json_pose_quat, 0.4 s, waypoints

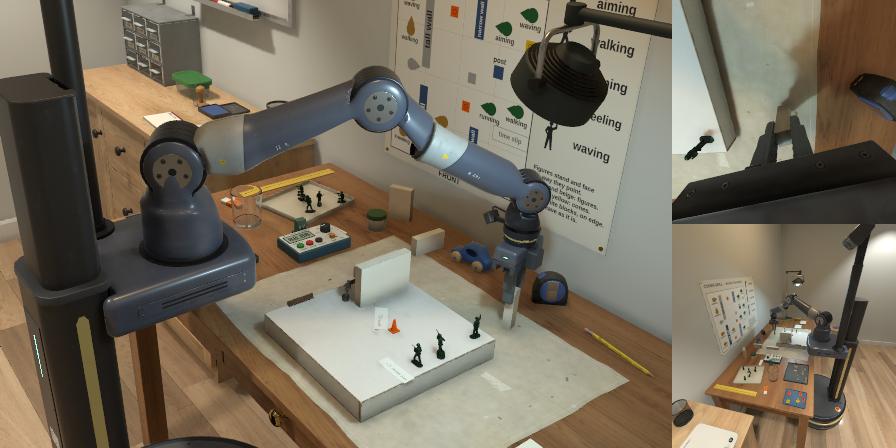R 587 -354 79, -1 0 -100, 98 20 -1, 19. Base. Camera -451 -1126 861, 54 71 -45, 80 -60 2
{"arm": {"position": [0.587, -0.354, 0.079], "rotation": [0.005, -0.634, -0.773, 0.005], "gripper": 0.019}, "base": [0.000, 0.000, 0.000]}

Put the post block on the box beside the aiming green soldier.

{"arm": {"position": [0.583, -0.354, 0.157], "rotation": [0.005, -0.636, -0.772, 0.005], "gripper": 0.015}}
